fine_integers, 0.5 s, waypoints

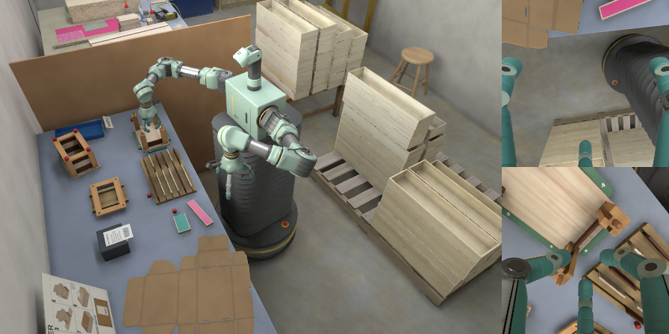R 448 -359 149, 1 -5 -100, -3 100 -5, 38, tips 0 -27 146, 23 14 147, -23 13 146. L 382 354 319, 0 0 -100, 24 -97 0, 142, tips 0 82 147, 71 -41 147, -71 -41 147. Base. Camera 911 1228 1444, -40 -57 -72, -82 58 0
44755,-35944,14864,-474,31349,-824,3751,0,-2669,14647,2319,1361,14663,-2305,1346,14602,38195,35378,31914,31159,3845,-55,14210,0,8200,14657,7108,-4104,14653,-7110,-4103,14653,0,0,0

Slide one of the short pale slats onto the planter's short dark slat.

46801,-32727,14616,-7089,30645,-720,3755,0,-2666,14651,2292,1370,14580,-2373,1326,14621,38178,35375,31938,31150,3844,-46,14210,0,8201,14657,7109,-4105,14653,-7110,-4103,14653,5,3,4
